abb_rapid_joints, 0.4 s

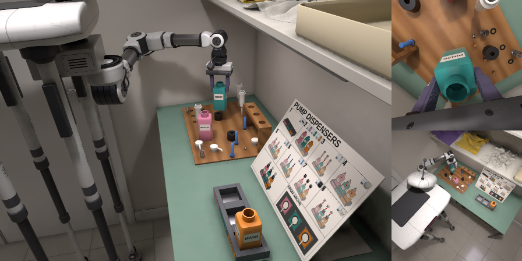R joints -77 100 86 104 79 92 88, 691 199 171, 0 0 -100, -90 44 0, 57. Torso joints 679. Base. Camera 406 -1011 703, 11 85 -52, 98 -17 -6
MoveAbsJ [-76.6,100.2,85.6,103.8,79.2,91.7,88.1], vmax, fine, tool0;
g_MoveTo 56.9;
Set_torso [679.3];
Set_base [0.0,0.0,0.0];

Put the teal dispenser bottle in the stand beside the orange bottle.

MoveAbsJ [-69.7,102.9,84.0,113.0,76.0,90.3,67.3], vmax, fine, tool0;
g_MoveTo 48.0;
Set_base [-0.1,-0.1,0.0];
